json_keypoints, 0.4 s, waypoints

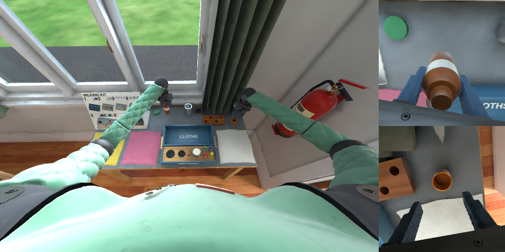R 718 -369 132, 0 1 -100, 2 -100 -1, 63. L 786 176 158, 0 0 -100, -20 -98 0, 49. Base. Head 0 57. Camera 134 -3 901, 53 0 -85, 0 -100 0
{"right": {"points": [717.2, -370.2, 252.5, 717.1, -327.9, 132.7, 718.4, -411.0, 132.2]}, "left": {"points": [786.0, 175.1, 277.6, 779.1, 141.8, 157.5, 793.0, 209.3, 157.7]}, "base": [0.0, 0.0, 0.000], "head": [-0.001, 0.999]}

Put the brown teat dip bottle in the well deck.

{"right": {"points": [717.3, -370.1, 252.4, 717.2, -327.8, 132.6, 718.5, -410.9, 132.1]}, "left": {"points": [640.1, 124.4, 276.6, 622.5, 99.3, 156.6, 656.8, 149.9, 156.5]}, "base": [0.0, -0.1, 0.000], "head": [0.000, 0.999]}
